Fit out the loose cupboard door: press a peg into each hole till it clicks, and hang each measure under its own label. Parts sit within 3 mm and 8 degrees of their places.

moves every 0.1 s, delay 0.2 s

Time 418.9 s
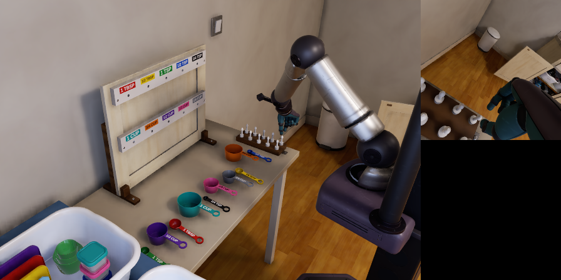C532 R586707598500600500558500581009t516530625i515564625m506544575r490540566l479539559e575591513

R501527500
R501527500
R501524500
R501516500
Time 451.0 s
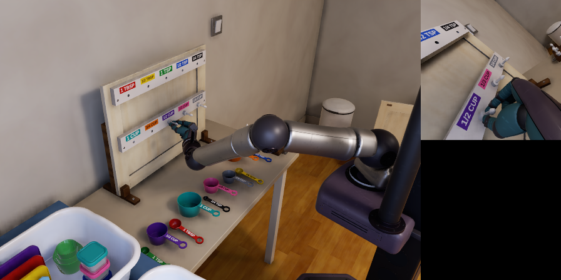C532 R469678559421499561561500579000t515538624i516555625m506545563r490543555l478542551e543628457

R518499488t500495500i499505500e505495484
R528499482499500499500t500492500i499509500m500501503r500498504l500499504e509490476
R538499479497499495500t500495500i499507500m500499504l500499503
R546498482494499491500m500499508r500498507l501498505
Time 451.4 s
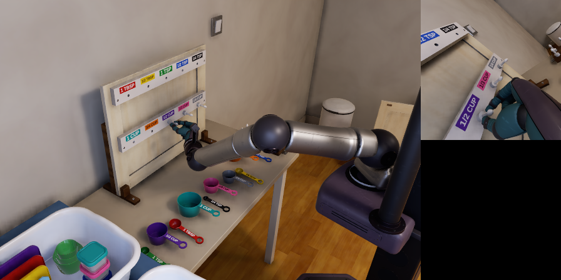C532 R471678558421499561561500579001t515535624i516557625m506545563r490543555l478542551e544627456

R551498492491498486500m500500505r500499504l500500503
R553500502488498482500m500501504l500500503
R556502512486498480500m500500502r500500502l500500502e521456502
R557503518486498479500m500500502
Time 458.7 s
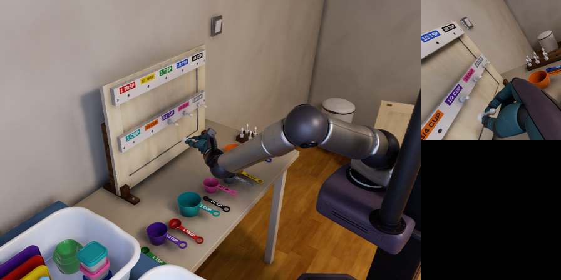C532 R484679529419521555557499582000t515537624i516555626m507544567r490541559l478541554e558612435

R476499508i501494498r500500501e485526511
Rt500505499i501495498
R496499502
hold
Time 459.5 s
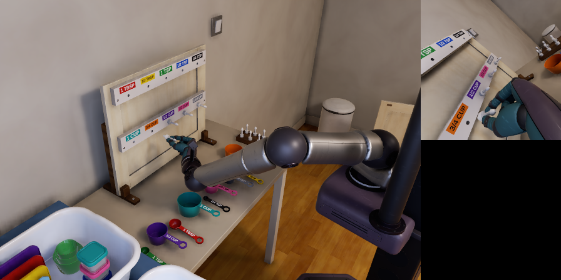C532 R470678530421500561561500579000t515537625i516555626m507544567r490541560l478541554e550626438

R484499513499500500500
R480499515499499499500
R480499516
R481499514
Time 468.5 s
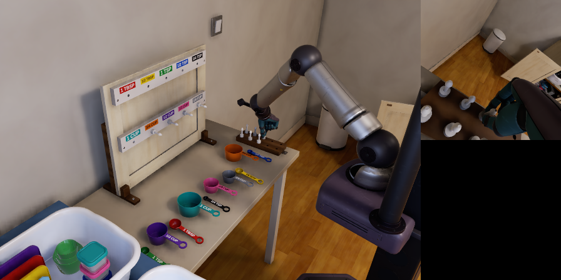C532 R567720611499600500558500581000t515538625i516556626m506543573r490540565l479539559e581604532

R500464498501500501500m500500497r500500497l501500497e508478488
R498455496503500503500t501510497m500500497r500500497
R491453488506501507500t501507498i501493498m500500497r500500497l500500498
R481457476510501513500t501504499i500496499m500500497l500501498
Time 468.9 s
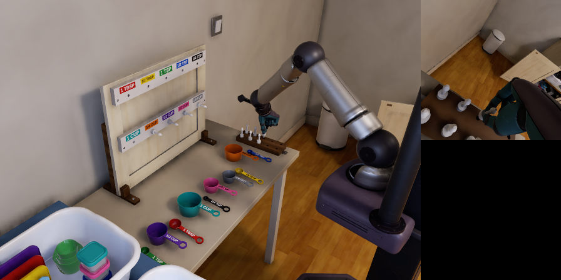C532 R567713611499600500559500581000t515540624i517557625m506543569r491540561l480539555e582601530

R471462463513502517500i500495499m500501498r499501499l500501499
R463468453514502518500r499502500l500501500e486470443
R457474447514502518500m500500501
R454478444513502517500
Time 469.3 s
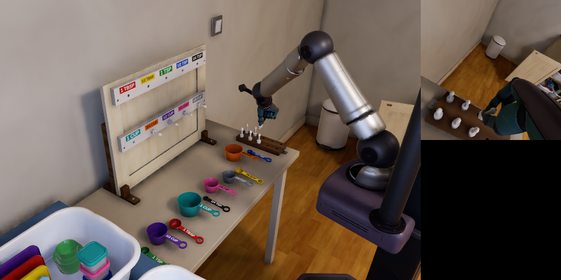C532 R561700604486598511560499580000t515539625i516557626m506544566r490540559l479540553e584590520

R453482443513501516500
R453484443512501516500
R453486442511501515500e479498438
R452487442511501515500
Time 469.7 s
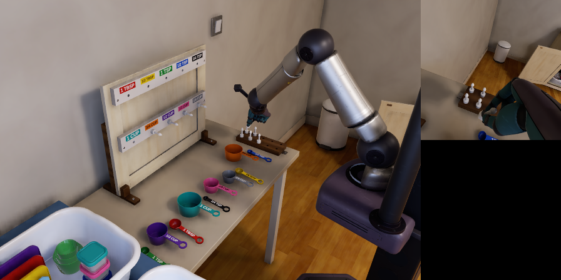C532 R545693588469592526561498579000t515539625i516557626m506544567r490541559l479541554e577583501

R452488442511501514500
R451489443511500514500
R451489443510500514500
R451490443510500514500e489511451
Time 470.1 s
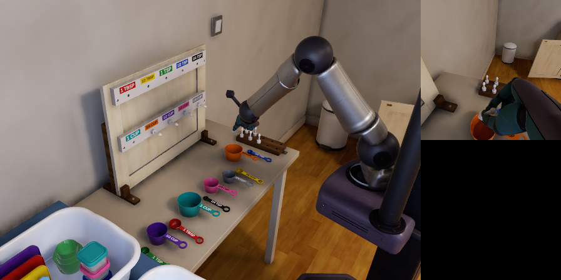C532 R529689570456582537562498578000t515539625i516557626m506544567r490541559l479541554e571583481

R451490443510500514500e490514452
R451491443511500514500e489517454
R450492443511500514500e489520457
R450492443511500514500e489523459
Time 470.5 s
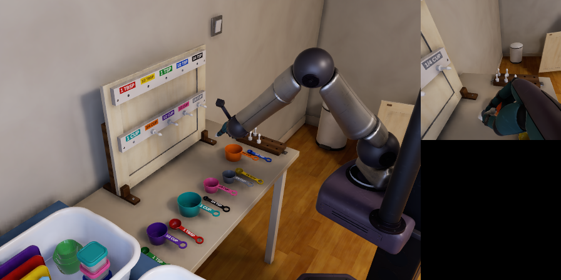C532 R513685553445570545562498578000t515539625i516557626m506544567r490541559l479541554e568586466

R449493443511500514500e488526460
R449493444511499515500e488530461
R448493445512499516500e486534462
R448494446512499517500e485539464
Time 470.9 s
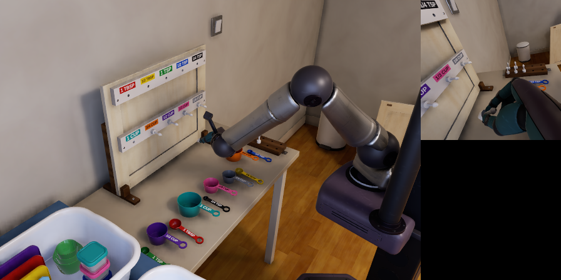C532 R496682535436555553563498578000t515539625i516557626m506544567r490541559l479541554e564592453

R447494449513499518500
R446495452514499520500
R447496459515499521500
R449497467516498522500i501494498r500500501l500500501
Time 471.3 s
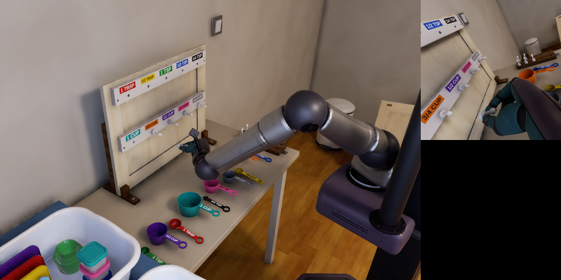C532 R479680519427535559563499578000t515539625i516557626m506544567r490541559l479541554e560603442

R454499480514498520500t500506498i501493497
R459500494511498516500t500505498i501494498e481553500
R470500503507498511500i501495498
R482499504504499506500
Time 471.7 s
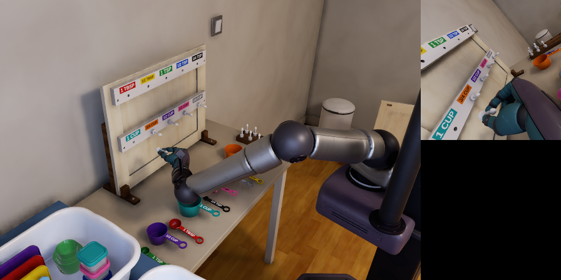C532 R462678510422509562562500579000t515539625i516556625m506544567r490541560l478541555e553621436

hold
hold
hold
hold
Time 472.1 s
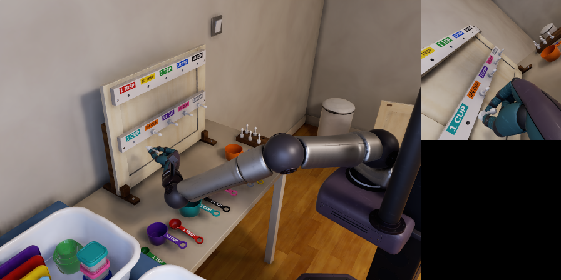C532 R456678511421500561561500579000t515539624i516557625m506544567r490541560l478541555e549630437

hold
hold
hold
R502498501
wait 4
R496499504500499499500
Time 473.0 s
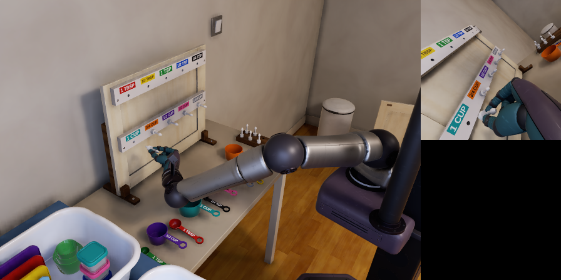C532 R456678511421500561561500579000t515539624i516557625m506544567r490541560l478541555e549630437

R490500507
R483500512499499499500
R479500514499499499500
R480499515
R482499514
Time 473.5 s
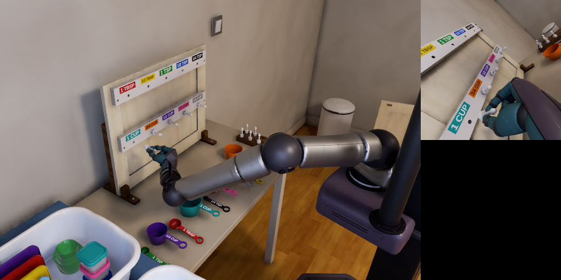C532 R453678512420501560560500580000t515539624i516557625m506544567r490541560l478541555e548632440

R485498512
R487499510
R489499508
R491499507
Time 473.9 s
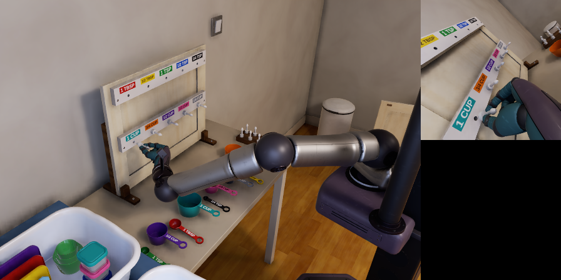C532 R447678517420502560560500580000t515539624i516557625m506544567r490541560l478541555e545635446

R492499507
R493499507
R492499507t502506499i501494499
R491499507t502507498i501493498m500500499r500500499l501500499
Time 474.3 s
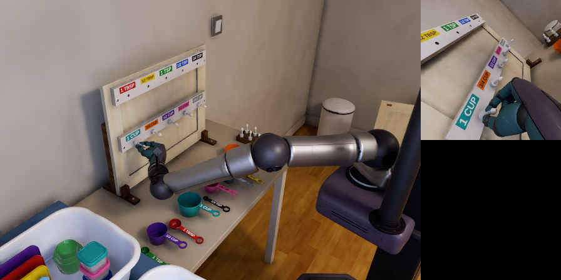C532 R443678519420502560560500580000t515539624i516556625m506544567r490541560l478541555e543638450

R490498508t502508498i501492498m500500498r500501498
R488498509t502509498i501491497m500500497l500501498
R491499508t502510497i502490496r500501498
R492499507t501511497i502490497m500501498r500501498l500501498
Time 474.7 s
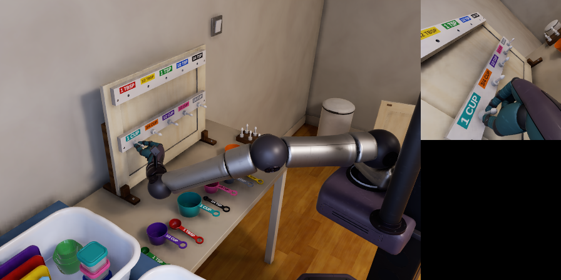C532 R441678520420502560560500580000t515539624i516557625m506544567r490541559l479541554e542640452

R495499505m500501498r500501498
R499499502
R501499501
R503499500e502498494
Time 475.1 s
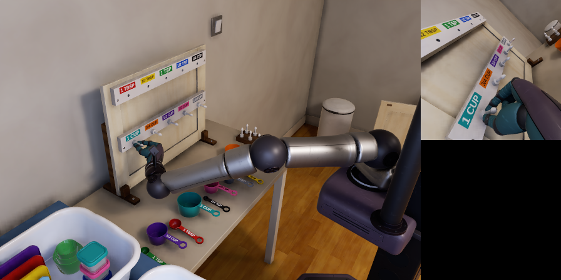C532 R441678520420502560560500580000t515540624i516557626m506545564r490543557l478542552e542641453

Re502500495
hold
hold
hold
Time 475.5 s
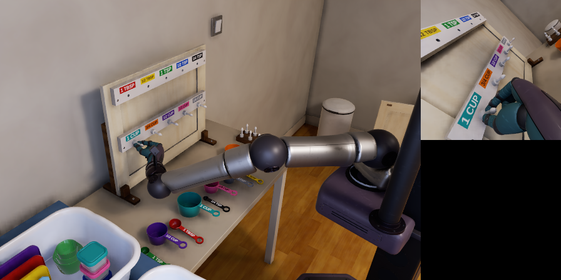C532 R441678520420502560560500580000t515540625i517557626m507545563r490543556l478542551e542640451

hold
R502498500t500505498i500495498
R503498499t501500500i500499500
R505499498t500498500i500502500
R509499495t500496500i500504500
R518499488t500490499i499509499m500500502r500499502l500499501
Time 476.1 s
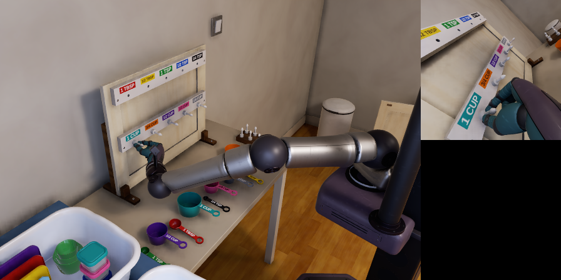C532 R442678521420502560560500580000t515539625i516557626m507545563r490543556l478542551e543640451

R528498482499500499500i499507500m500500504r500498504
R539498481497500495500t500494500i499503500m500500505r500499503l501497504
R547498486493501490500t500499500m500497506r500497504l501498506e522453473
R551499498489501485500m500498505r500498504
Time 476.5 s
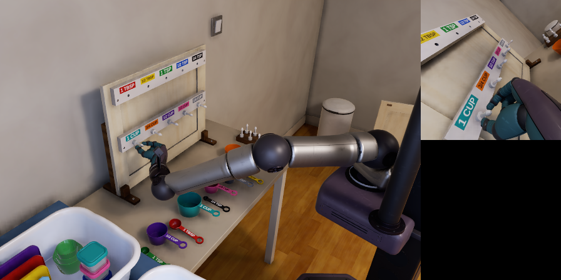C532 R445678518420502560560500580007t515532625i516563625m507545564r490542558l478541552e544636447

R553500511487502482500m500500505
R556502524486502481500r500500502l500500502
R558503533486502480500m500500502r500500502e521445517
R558503539486501481500m500500502e520449523
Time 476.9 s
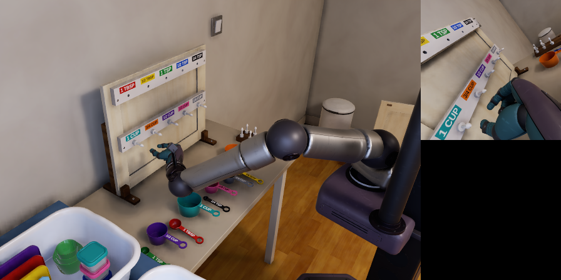C532 R460678515422518559560499580009t515529624i515564626m507543571r490539563l479539558e551620440

R558504543486501482500r500501501e519454527
R557504545487501483500r500501501e518459531
R557505547488501484500e517464533
R556505548488501485500e516468535
